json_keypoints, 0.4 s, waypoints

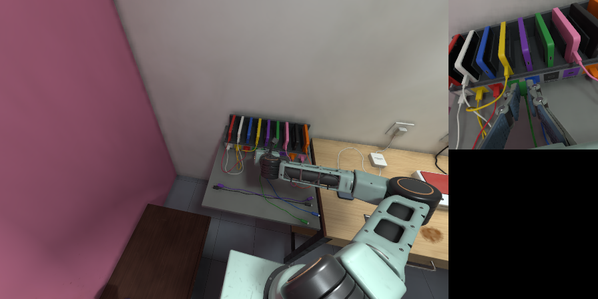R 607 108 97, 79 8 -61, 11 -99 0, 15. Base. Camera -5 153 787, 63 16 -76, 24 -97 0
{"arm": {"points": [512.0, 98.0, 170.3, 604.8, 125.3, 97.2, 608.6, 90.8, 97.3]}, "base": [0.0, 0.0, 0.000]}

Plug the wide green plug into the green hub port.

{"arm": {"points": [526.0, 126.8, 125.5, 620.2, 144.5, 51.9, 621.5, 116.7, 52.1]}, "base": [0.3, 0.0, 0.000]}
